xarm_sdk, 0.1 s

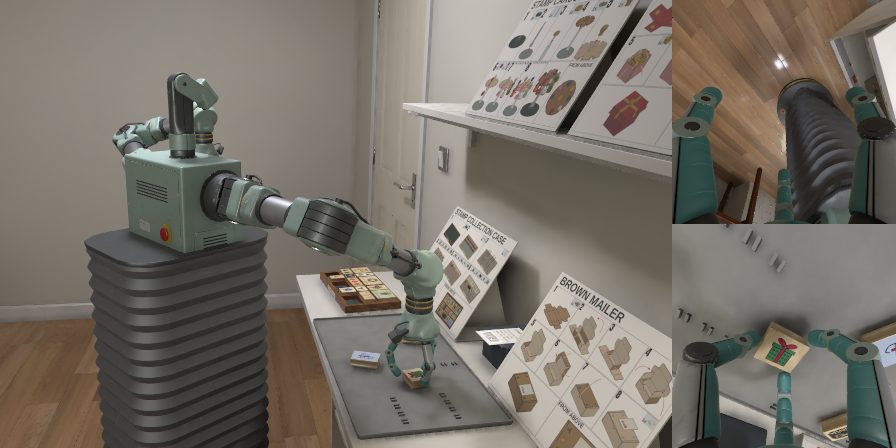R 213 -613 853, 1 0 -100, 44 90 0, 62, tips 0 -39 146, 34 19 147, -33 20 146. L 303 329 1114, 0 0 -100, 76 -65 0, 142, tips 0 82 147, 71 -41 147, -71 -41 147. Base. Camera -797 -1339 1507, 69 68 -25, 70 -71 2
right.set_servo_cartesian([212.6, -612.5, 852.9, 179.9, 0.3, 153.6])
right.set_gripper_position(369)
right.move_thumb(0.0, -38.7, 146.1)
right.move_index(34.1, 19.4, 146.7)
right.move_middle(-33.3, 19.7, 146.3)
left.set_servo_cartesian([303.2, 329.4, 1114.2, 179.8, 0.1, 49.7])
left.set_gripper_position(850)
left.move_thumb(0.0, 82.0, 146.6)
left.move_index(71.1, -41.0, 146.5)
left.move_middle(-71.1, -41.0, 146.5)
base.move(0.0, 0.0, 0.0)

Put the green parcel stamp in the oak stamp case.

right.set_servo_cartesian([212.5, -612.5, 852.7, 179.9, 0.3, 153.6])
right.set_gripper_position(340)
right.move_thumb(0.0, -35.6, 146.1)
right.move_index(30.1, 17.4, 146.7)
right.move_middle(-30.3, 17.7, 146.3)
left.set_servo_cartesian([303.3, 329.3, 1114.2, 179.8, 0.2, 49.7])
base.move(0.0, -0.1, 0.0)
